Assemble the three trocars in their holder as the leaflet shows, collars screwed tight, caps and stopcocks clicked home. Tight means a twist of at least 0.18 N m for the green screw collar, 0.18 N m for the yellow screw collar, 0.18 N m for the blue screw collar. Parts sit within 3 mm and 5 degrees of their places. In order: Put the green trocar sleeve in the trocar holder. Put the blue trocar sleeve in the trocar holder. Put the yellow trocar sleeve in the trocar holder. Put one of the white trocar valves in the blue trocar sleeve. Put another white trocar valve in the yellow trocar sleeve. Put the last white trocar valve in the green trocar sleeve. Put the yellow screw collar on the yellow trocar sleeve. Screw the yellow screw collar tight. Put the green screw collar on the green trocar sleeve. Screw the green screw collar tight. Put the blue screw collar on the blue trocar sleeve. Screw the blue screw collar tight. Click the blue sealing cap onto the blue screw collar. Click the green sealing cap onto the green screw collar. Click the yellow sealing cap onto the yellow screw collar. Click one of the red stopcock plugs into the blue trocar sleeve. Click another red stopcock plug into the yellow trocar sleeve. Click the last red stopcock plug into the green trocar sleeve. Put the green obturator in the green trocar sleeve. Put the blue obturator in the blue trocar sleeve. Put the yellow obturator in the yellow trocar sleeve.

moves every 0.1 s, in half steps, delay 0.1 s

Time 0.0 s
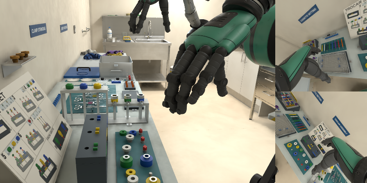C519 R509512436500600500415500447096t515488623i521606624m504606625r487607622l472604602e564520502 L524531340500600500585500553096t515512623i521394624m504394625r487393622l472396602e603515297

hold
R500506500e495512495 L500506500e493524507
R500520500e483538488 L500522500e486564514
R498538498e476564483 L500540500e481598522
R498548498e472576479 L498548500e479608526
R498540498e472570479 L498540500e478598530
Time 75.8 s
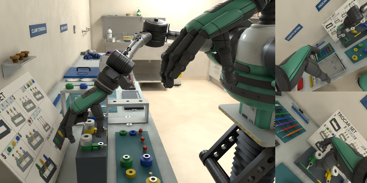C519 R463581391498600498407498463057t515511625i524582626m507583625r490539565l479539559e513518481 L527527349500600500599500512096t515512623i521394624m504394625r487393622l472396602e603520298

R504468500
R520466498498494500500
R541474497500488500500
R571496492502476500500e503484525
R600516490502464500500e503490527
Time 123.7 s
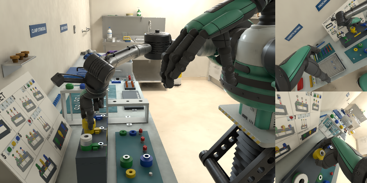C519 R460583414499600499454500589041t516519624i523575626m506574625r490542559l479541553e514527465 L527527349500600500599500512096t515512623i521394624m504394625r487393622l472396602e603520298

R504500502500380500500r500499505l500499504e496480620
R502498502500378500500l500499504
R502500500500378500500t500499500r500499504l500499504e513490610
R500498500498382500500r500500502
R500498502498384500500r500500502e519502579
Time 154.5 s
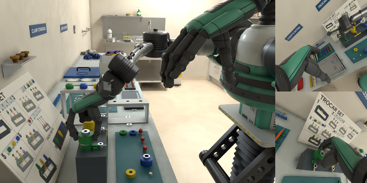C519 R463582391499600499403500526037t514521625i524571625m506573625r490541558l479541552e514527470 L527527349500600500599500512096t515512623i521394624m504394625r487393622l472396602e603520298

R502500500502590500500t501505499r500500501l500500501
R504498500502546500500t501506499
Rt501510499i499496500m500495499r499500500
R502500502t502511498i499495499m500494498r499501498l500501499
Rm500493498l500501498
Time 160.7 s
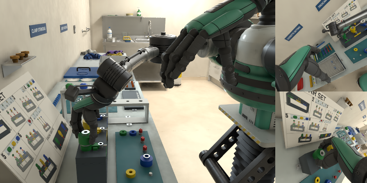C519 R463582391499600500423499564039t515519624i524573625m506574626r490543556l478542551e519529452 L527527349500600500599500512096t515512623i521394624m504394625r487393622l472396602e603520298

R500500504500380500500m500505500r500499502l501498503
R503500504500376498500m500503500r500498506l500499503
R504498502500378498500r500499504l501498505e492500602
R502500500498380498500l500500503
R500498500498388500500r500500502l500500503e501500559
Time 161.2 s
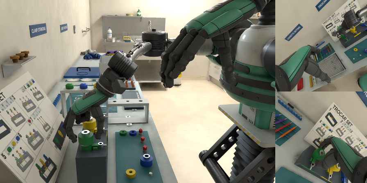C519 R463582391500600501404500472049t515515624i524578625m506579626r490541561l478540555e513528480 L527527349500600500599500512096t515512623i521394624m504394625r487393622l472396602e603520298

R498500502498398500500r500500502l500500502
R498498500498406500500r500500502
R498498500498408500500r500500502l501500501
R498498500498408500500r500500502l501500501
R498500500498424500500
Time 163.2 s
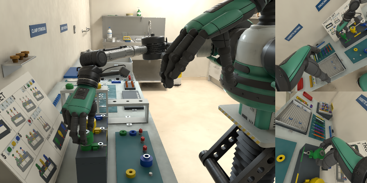C519 R463582391500600500472500404034t515523624i523572625m506572625r490540563l479539558e513532485 L527527349500600500599500512096t515512623i521394624m504394625r487393622l472396602e603520298

R502500498500598500500t503521495i498489498m500489497e500496498
R502500498498602500500t502514497i499492499m500492498r500500497l500500498
R500500498498610500500t502510498i499494499m500494499r500501497l500500498
R500500498500618500500t502507499i500495499m500496499l500500498
R500500498502624500500t501505499i499496499m500497499r500501498l500501498e506494398
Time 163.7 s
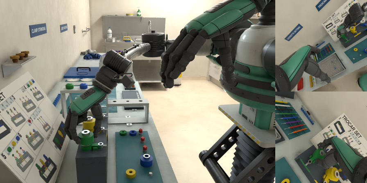C519 R463582391500600499409500458035t515522624i524572625m506571625r490540559l479539554e513530483 L527527349500600500599500512096t515512623i521394624m504394625r487393622l472396602e603520298

R500500498502624500500t501504499i499498499m500498499r500501499
R500498498502620500500t501504500m500499500r500501500l500501500
R500500498500616500500t502506500r500501502l500500502
R502500500500584500500t502511498i500496499m500496499l500500501
R506502501502540498500t503514497i500495499m500494498r499501500
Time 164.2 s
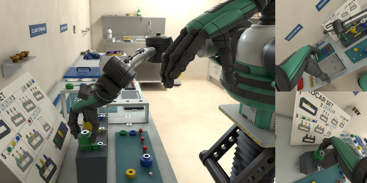C519 R462582391498600499418499558037t514520625i523571625m506572625r490542558l478540553e517531456 L527527349500600500599500512096t515512623i521394624m504394625r487393622l472396602e603520298

Rt502511498m500495499r499501498l500501498
Rt502509499
Rt501508499r500501498
Rt501508499i499495500m500496499l500501499
R500500498t501506499i499497500m500497499
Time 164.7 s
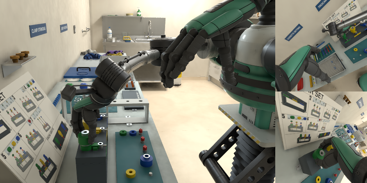C519 R463582391499600500429499571036t515521624i524572625m506571626r490543557l478541552e520531449 L527527349500600500599500512096t515512623i521394624m504394625r487393622l472396602e603520298

Rt501505499m500498499l501500500
Rt501503499i500498499r500499501l501499501
Ri500498500r500498503l501499502
Rl501499503
Rt502509499i500496500m500496499
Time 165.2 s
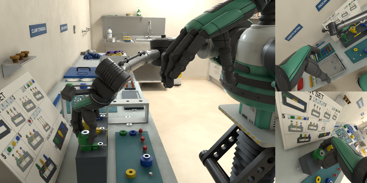C519 R463582391499600500429499571037t515520624i523572625m506572625r490542558l478541552e520531449 L527527349500600500599500512096t515512623i521394624m504394625r487393622l472396602e603520298

Rt501507499m500497499l500500501
R500500498500498500500t500501500i500499500m500499500r500500499l500500499
R500500498500492500500t500498500i500501500m500501500
R500500500500480500500t500498500i500502500m500502500e489492529
R500500500500458500500t500497500i500503500m500502500
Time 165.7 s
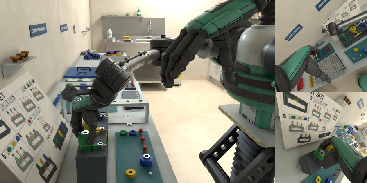C519 R463582391499600500428499569038t515520624i524573626m506572625r490541559l478541553e520531450 L527527349500600500599500512096t515512623i521394624m504394625r487393622l472396602e603520298

R500500502500422500500t500497500i500503500m500503500
R500500502500394498500t500496500i500504500m500504500
R502500504500380498500m500504500e475494622
R502498504498378500500r500500502l500500502
R502498502498380500500l500499504
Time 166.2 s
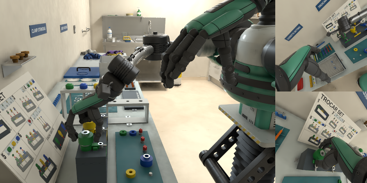C519 R463583391500600500400500506047t515516624i524578626m506578626r490541559l478540553e513530471 L527527349500600500599500512096t515512623i521394624m504394625r487393622l472396602e603520298

R500500502500384500500e499502572
R498500500500394500500r500500502l501499504
R498498502498402500500r500500502e501508524
R498498502498408498500r500500502
R496498502498410500500r500500502l500500501
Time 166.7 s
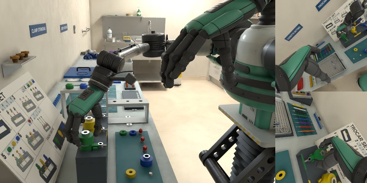C519 R464583391500600501439500421049t515515624i524578626m506579626r490541562l479539558e513531487 L527527349500600500599500512096t515512623i521394624m504394625r487393622l472396602e603520298

R498498500498410500500r500500502
R500500500498434500500r500500502
R500500498498468500500
R500500500500492500500r500499501
Rr500499501
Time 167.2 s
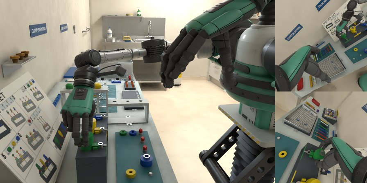C519 R463582391500600499495499400049t515515624i524578626m506579626r490541565l478539559e513536481 L527527349500600500599500512096t515512623i521394624m504394625r487393622l472396602e603520298

Rt500501500i500498500m500498500
Rt500505500i500494500m500495500
Rm500495500
R500500500500502500500m500495500
R500500500500504500500t500501500m500499500
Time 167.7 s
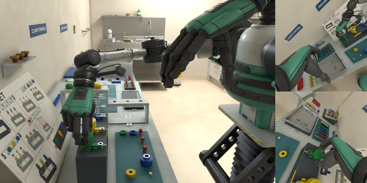C519 R463582391500600500495500400041t515518624i524573626m506575626r490540566l478539559e513536481 L527527349500600500599500512096t515512623i521394624m504394625r487393622l472396602e603520298

R500500502500516500500t501512498i499493499m500494498r500500499l500500499
R500500502500530500500t502526494i498486497m500488496r500500497l501500497
R500500502500552500500t503532490i498483495m499485494e498476534
R500500500500572500500t502526492i498486496m499488496r500500497
R500500500500586500500t502521495i499488497m500490497r500500497l501501498e499474522
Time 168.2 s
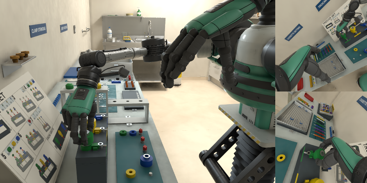C519 R463582391500600500474500403034t515522624i524571625m506571625r490540563l479539557e513534485 L527527349500600500599500512096t515512623i521394624m504394625r487393622l472396602e603520298

R500500498500594500500t501513498i499492499m500493499l501501498
R500500498500598500500t501509498i499493499m501495499r500500497l500500498
R500500498500604500500t501507499i499495499m500496499r500500497l500500498
R500500500500614500500t501505499i499496499m500497499l500500498
R500500498500620500500t501504499r500501499l500501499e503492410
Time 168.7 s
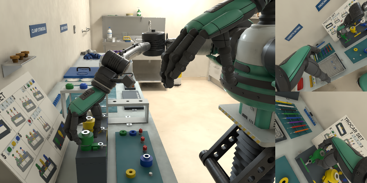C519 R463582391500600499412500452035t514521624i524571626m506572625r490540560l479540554e513529484 L527527349500600500599500512096t515512623i521394624m504394625r487393622l472396602e603520298

R500500498500624500500t501504500i499497500m500498500r499502500l500501500
R500500498502622500500t502503500r499501501l500500501
R502498498502618500500t502506500m500498500r500501502l500500502
R504500498502598500500t502505499
R504500500500556500500t502504499i500498499r500500501
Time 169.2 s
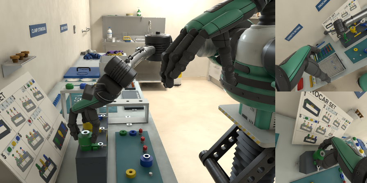C519 R462582391499600499414499552037t514520624i524570626m506572626r490541559l478540554e517530458 L527527349500600500599500512096t515512623i521394624m504394625r487393622l472396602e603520298

R504500500500520498500m500499499r500500501
Rt502503500m500499500r500499501l501499501
Rt501504500r500499502l501499502
R502500500t501508499i499495499m500496499r500500501l500500501
Rt501510499r500501498l500501498
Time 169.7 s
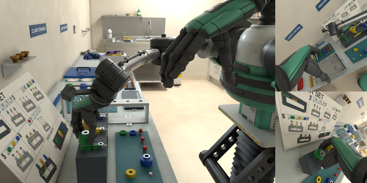C519 R463582391499600499430500571037t515520624i524571625m506572626r490541562l479540556e520530449 L527527349500600500599500512096t515512623i521394624m504394625r487393622l472396602e603520298

Rt501505499i500497499m500497499r500500498l500500498
R500500500500498500500t501500500i500499500m500500501r500499500l500499500
R500500500500492500500t500498500i500501500m500501500l500500501e495492507
R500500500500478500500t500498500i500502500m500502500l500500501
R500500500500454500500t500497500i500502500m500503500
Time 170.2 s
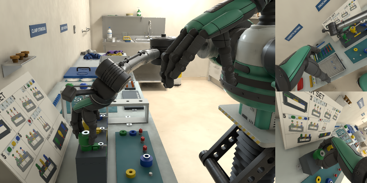C519 R463583391499600500428499569038t515520624i524572625m506573626r490540561l478539555e520530450 L527527349500600500599500512096t515512623i521394624m504394625r487393622l472396602e603520298

R500500502500420500500t500497500i500503500m500503500
R500498502500394500500t500495500i500506500m500506500r500500502l501500501e468490615
R500498504500382500500t500497500m500504500l501499502
R502498502500380498500r500500502l501499502e487496607
R502500502500380498500r500500502l500500502
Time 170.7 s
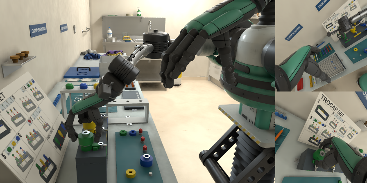C519 R463583391499600500400499506049t515515624i524578625m506579626r490540563l479539557e513528471 L527527349500600500599500512096t515512623i521394624m504394625r487393622l472396602e603520298

R500498500498384500500r500500502l500500502e501504577
R500500502498394500500
R498498502498402500500r500500501e501510524
R498498502498408500500
R496498500498408500500
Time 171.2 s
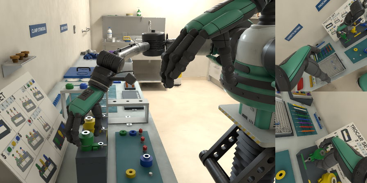C519 R464583391500600501439500421050t515514624i524579625m506579626r490540565l479539559e513530487 L527527349500600500599500512096t515512623i521394624m504394625r487393622l472396602e603520298

R498500498498416500500
R500500498498446500500
hold
hold
hold
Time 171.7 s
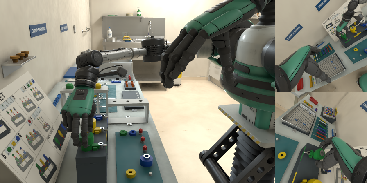C519 R463583391500600499490499401050t515514624i524579625m506579626r490540566l479539559e513535482 L526527349500600500599500512096t515512623i521394624m504394625r487393622l472396602e603520298

R500498502500500500500
Rt500501500i499499500m500499500
Rt500505500i499495500m500494500
Ri500495500
R500500500500502500500t500505500i500495500m500494500
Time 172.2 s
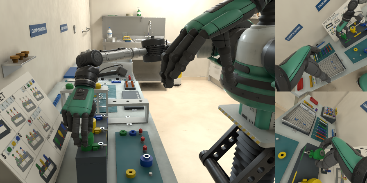C519 R463582391500600499490499400045t515517624i523576625m506576626r490540566l479539559e513535482 L527527349500600500599500512096t515512623i521394624m504394625r487393622l472396602e603520298

R500500500500504500500t500501500i500499500m500499500
R500500502500514500500t501512498i499494499m500493498r500500499l500500499
R500500502500528500500t502524494i499489498m500488496r500500497l501500497
R500500500500550500500t501517496i499492498m500491497
R500498500500570500500t501517496i499491498m500490497r500500497l501501497e499464526
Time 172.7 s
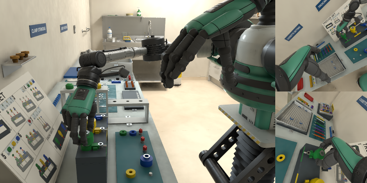C519 R463583391500600500476499403035t515522624i524571625m506572625r490540564l479539557e513535484 L527527349500600500599500512096t515512623i521394624m504394625r487393622l472396602e603520298

R502500498500584500500t502514497i499492498m500491497r500500497l501500497e500478516
R502500498500596500500i499493499l500500498e500496498
R502500498500604500500t502513498i499494499m500492498r500500497l500500498
R500498498500612500500t502511498i499495499m500493498r500500497l500501498
R498500498500618500500t501509499m500494499
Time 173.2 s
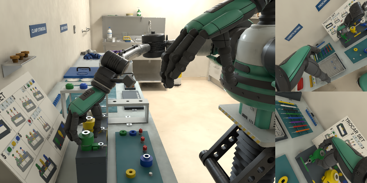C519 R463583391500600499414500449035t515521624i524571625m506571625r491540560l479539554e513531486 L527527349500600500599500512096t515512623i521394624m504394625r487393622l472396602e603520298

R498500498500622500500t501507499i500497500m500496499r499501498l500501498e506496402
R500500498500624500500t501506499i500498500l500501499
R502498498502620500500t502505499i500499500m500497499r499502500l500501500
R502500498502612500500t502504500m500498500r500501501l500500502
R502500498502594500500t502503500i499500500m500499500r500501503e544494384
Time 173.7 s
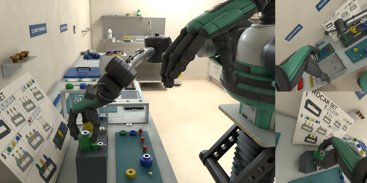C519 R463583391499600499412500548036t514520624i524571625m506571625r490541558l479541552e515531462 L527527349500600500599500512096t515512623i521394624m504394625r487393622l472396602e603520298

R504500500500556498500r500500503l500499503
R504500500500522498500
Rt501502500i500499500r500499502l501499502
Rr500499502l501500502
Ri500499500
